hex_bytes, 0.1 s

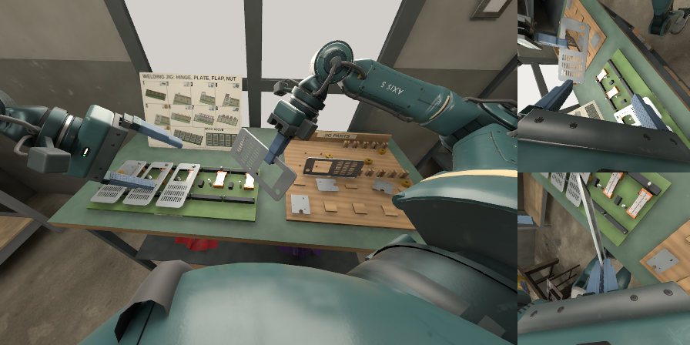R 29 264 304, -47 86 -23, 60 49 63, 3. L -195 235 251, 64 71 30, -64 71 -30, 106. Base. Head -25 46. Camera 483, 0 72 70, 100 0 0

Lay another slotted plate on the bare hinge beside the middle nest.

84E6F389A87F81089DFF480080080080080080008A800800800800800
